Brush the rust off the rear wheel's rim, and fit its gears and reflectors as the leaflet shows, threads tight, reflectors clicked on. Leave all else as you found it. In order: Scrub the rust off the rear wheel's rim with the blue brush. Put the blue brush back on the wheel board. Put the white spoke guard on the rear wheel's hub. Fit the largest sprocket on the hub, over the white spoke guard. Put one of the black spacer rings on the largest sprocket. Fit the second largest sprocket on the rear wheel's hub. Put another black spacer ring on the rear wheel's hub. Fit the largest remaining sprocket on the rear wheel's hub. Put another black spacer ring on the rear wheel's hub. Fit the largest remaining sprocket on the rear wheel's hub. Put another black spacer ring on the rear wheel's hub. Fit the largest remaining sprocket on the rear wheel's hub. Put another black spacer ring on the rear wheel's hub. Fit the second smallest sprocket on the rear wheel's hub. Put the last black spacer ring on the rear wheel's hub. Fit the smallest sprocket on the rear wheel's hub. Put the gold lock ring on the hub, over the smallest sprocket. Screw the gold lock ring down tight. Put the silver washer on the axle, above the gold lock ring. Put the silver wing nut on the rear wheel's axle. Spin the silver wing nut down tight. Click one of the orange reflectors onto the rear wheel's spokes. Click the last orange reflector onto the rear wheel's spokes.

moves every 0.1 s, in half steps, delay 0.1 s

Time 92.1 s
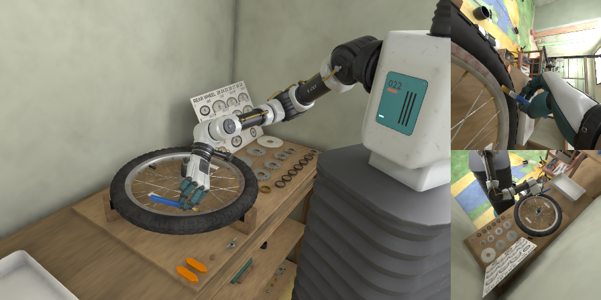C527 R481637439443577471546500411009t515532625i524556625m506557625r490543556l478542551e559580518

R562506518500462498500t503521493
R548506516500470498500t503522492
R522502510502484498500
hold
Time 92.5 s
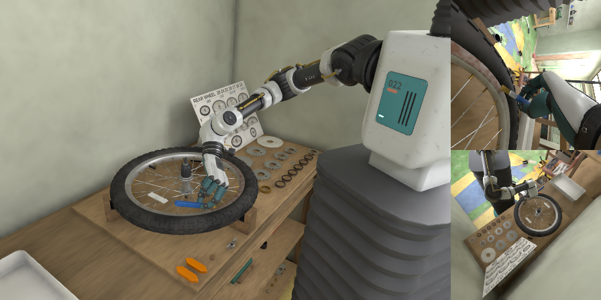C527 R493638441452577458565500424009t515533625i524556625m506557625r490543556l478542551e556569523

R500498498
R500498498t503522492i497488495m499491496
R490504494500506500500
R470514488500518500500
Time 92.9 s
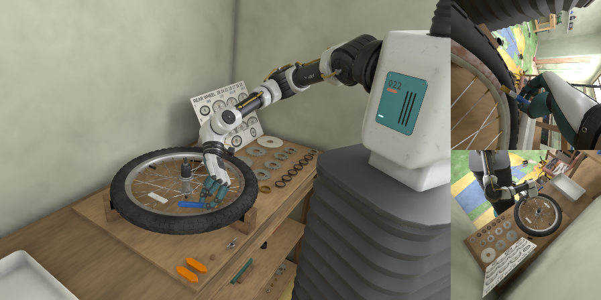C527 R492639442453578459566500425009t515533625i525556625m506557625r490543556l478542551e556571522

R452516482500530500500t503523492
R440508480500536500500
R434500484500540500500
R432498488500540502500
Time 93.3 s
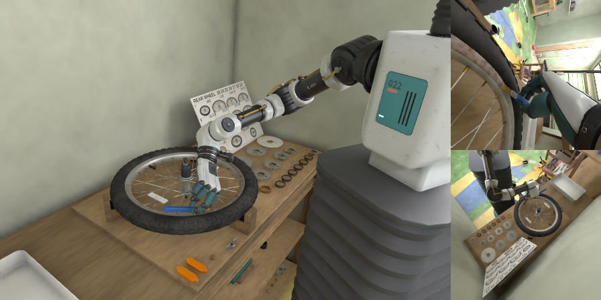C527 R482641439446578469548499412009t515533625i525556625m506557625r490543556l478542551e560587513

R432498492502540502500
R430498498502542502500t503521492
R432496502500540502500
R432496508500540502500
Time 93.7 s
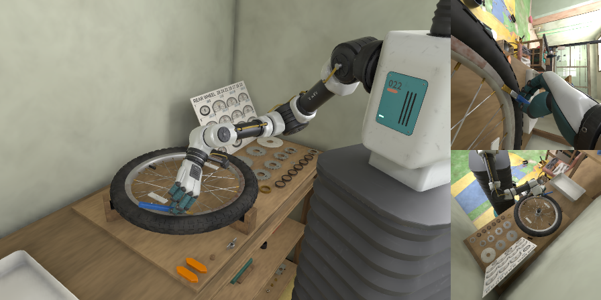C527 R467641439439578487520500402009t515533625i525556625m506557625r490543556l478542551e560598501

R432498514500540502500
R436498518502540502500t504522492
R438498522502540502500
R438496526502540502500
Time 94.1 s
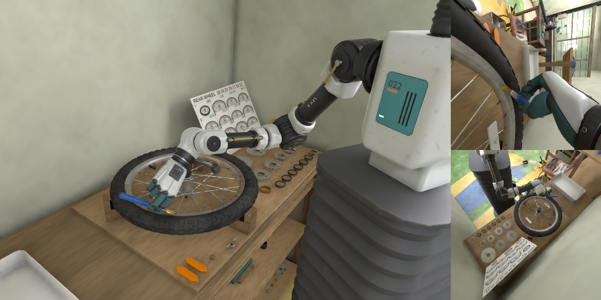C527 R453641443438578505492500400009t516533624i525556625m506557625r490543556l478542551e556604490

R440496530500540502500
R442496534500542502500
R446498540502542502500
R450498544502540502500
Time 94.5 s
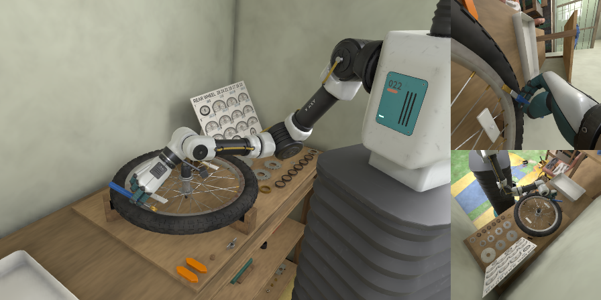C527 R440641450442578523463499407009t516533624i525556625m506557625r490543556l478542551e551607481

R454496548502540502500
R456496550502540502500
R460496552502540502500
R464496556502540500500
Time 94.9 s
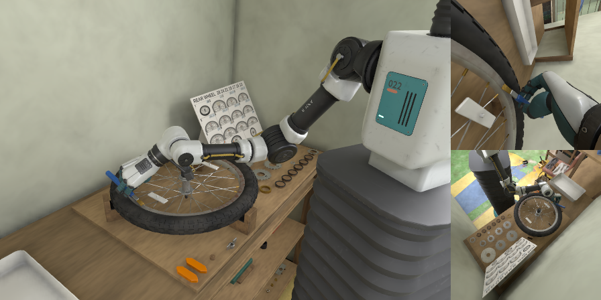C527 R430641461451578539438500422009t516533624i525556625m506557625r490543556l478542551e545606475

R468498560502540500500
R472498562502540502500
R478496562502540502500
R482496564502540502500
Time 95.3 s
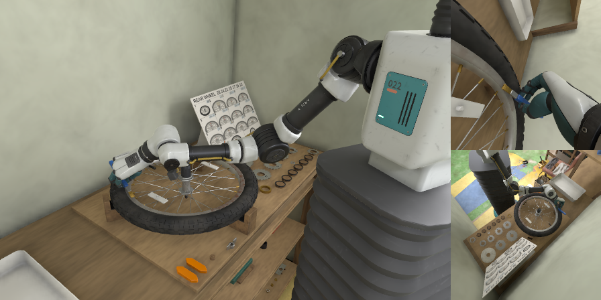C527 R424642475465578551418500443009t516533624i525556625m506557625r490543556l478542551e538603472

R486496564502540502500
R490496566502540500500
R496496566502540500500
R502496568502540500500
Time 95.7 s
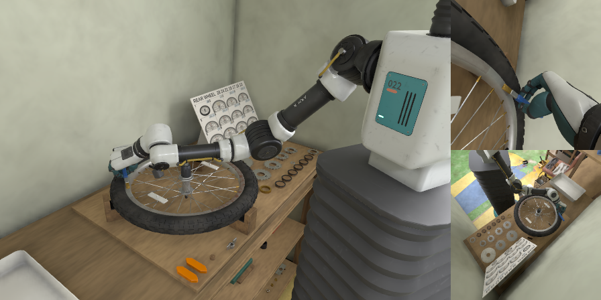C527 R421642489482578559405500470009t516533624i525556625m506557625r490543556l478542551e532598470

R506488562502536500500
R508472556502534502500
R508468538502524502500
R506480518
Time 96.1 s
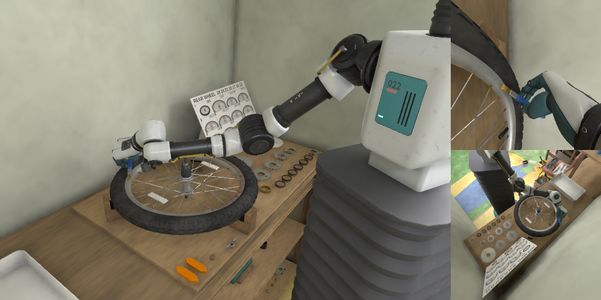C527 R423639502497578563400500495009t516533624i525556625m506557625r490543556l478542551e528595470

R504490502500502500500
Rt503523491m499490495
hold
R500496486500492500500
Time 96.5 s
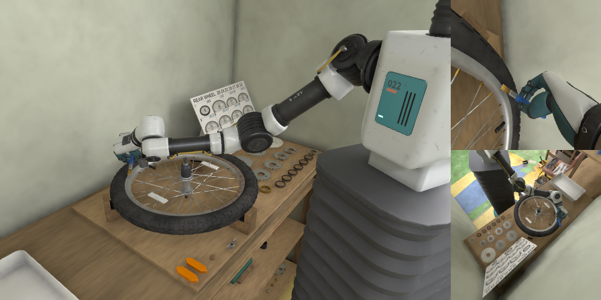C527 R423638503499578563400500498009t516533624i525556625m506557625r490543556l478542551e527594471

R494498462500476500500t504524491i496487495
R494498440500466500500t504525491m500490495
R498496434500462500500
R504494434500462502500
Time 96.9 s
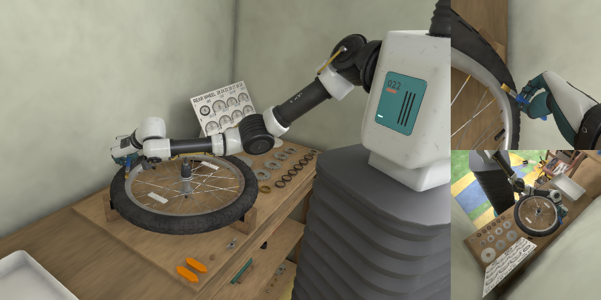C527 R421638494488578561402500480008t516533624i523557626m506556625r490543556l478542551e531597470

R508496434500460502500t502524491m500491495
R512498434500462500500t502523491
R516496434500462500500t502522492m500492496
R522496436500462500500
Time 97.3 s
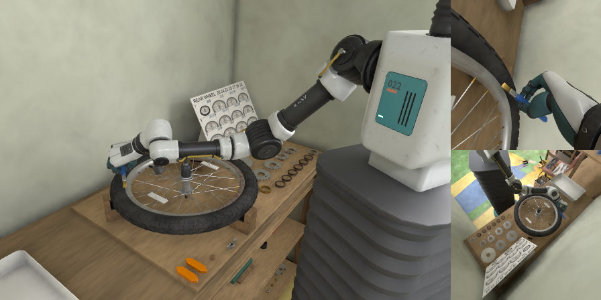C527 R422638480471578556412500453008t517533624i523557626m506556625r490543556l478542551e536602472

R526496438500460500500t501522492
R530496440498460500500t501521492
R534496442498462500500i498487495
R538496446500462500500
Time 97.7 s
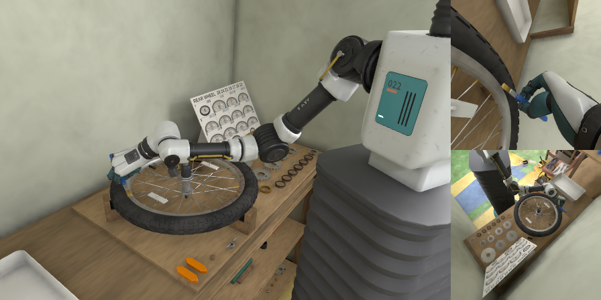C527 R426638467456578545428500430009t516533624i523557626m507556625r490543556l478542551e543605475

R542496446500462498500
R544496450500462498500
R548498452498462500500
R552498456498462500500
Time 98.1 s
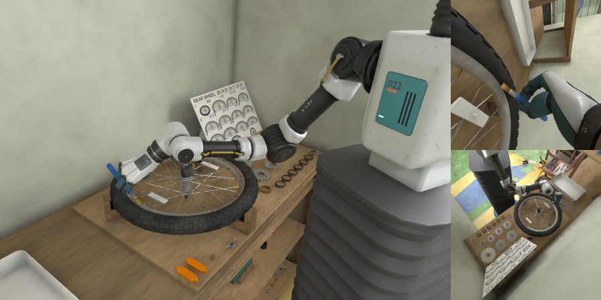C527 R435638455445577532451500413009t516533624i523557626m507556625r490543556l478542551e549606480

R554496460500460498500
R556496462500460498500
R558498466500462498500
R562498470498462500500
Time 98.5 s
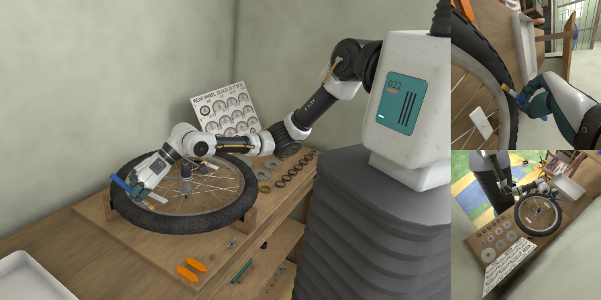C527 R446638446439578515477500403009t516533624i523557626m507556625r490543556l478542551e555605488

R562498474498460500500
R564498478500460498500
R564496484500462498500
R566496488500462498500
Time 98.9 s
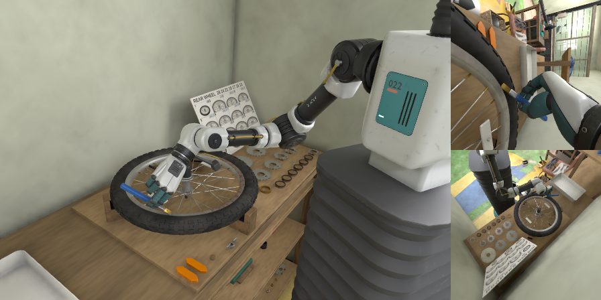C527 R459638440437578497505500400009t516533624i523557626m507556625r490543556l478542551e559600499

R566498492500462498500
R568498496500462498500
R568498500500460500500
R568498504500460500500t500522492
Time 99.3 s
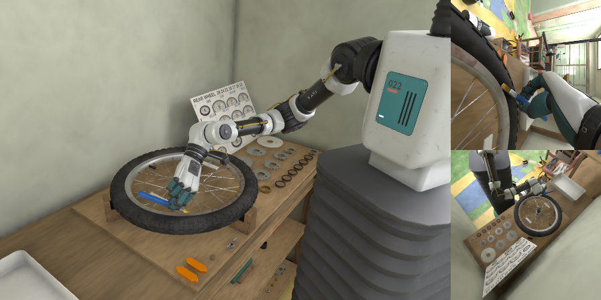C527 R473637438440578480532500405009t516533624i523557626m507556625r490543556l478542551e560589511

R566498510500462498500
R564500514500462498500
R564506518500460498500
R548506516500470498500
